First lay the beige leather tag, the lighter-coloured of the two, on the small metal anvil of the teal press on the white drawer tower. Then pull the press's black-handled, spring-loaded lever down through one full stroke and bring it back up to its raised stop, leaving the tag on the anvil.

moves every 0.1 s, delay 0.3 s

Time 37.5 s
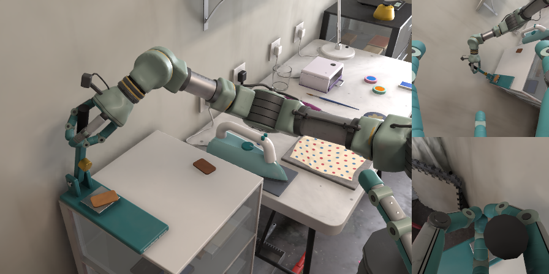C536 R433639432425554461480538590000t500494645i510505643m496505645e540639465 L545589325471507595588542524142t500582647i571459647m429459647e564651247

R532528473510490518500i495497500
R532533473511489518500
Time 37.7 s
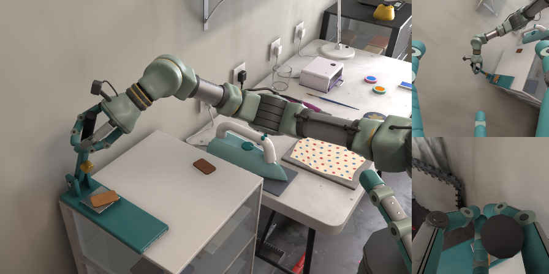C536 R438642428422548460473532591008t500490646i513507648m491505646e544643468 L545589325471507595588542524142t500582647i571459647m429459647e564651247

R531537474512489518500i493496497
R530541475513489517500i492496497
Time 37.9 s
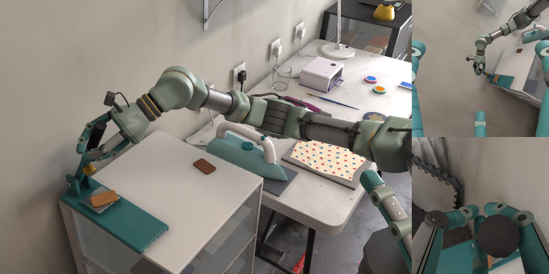C536 R441645426420544459467526591008t500489646i513508649m491505646e549649471 L545589325471507595588542524142t500582647i571459647m429459647e564651247

R527544477514489517500
R524547479515489516500i492495496
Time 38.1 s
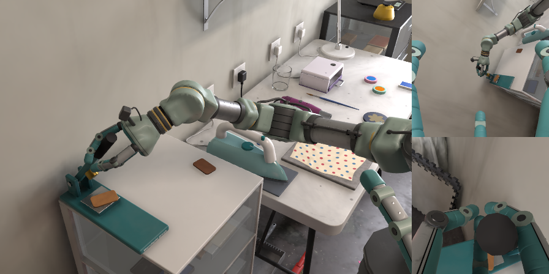C536 R446649422419539457460516590009t500489646i513507649m491505646e553654474 L545589325471507595588542524142t500582647i571459647m429459647e564651247

R521549481516489516500
R518552483516489515500i492494496
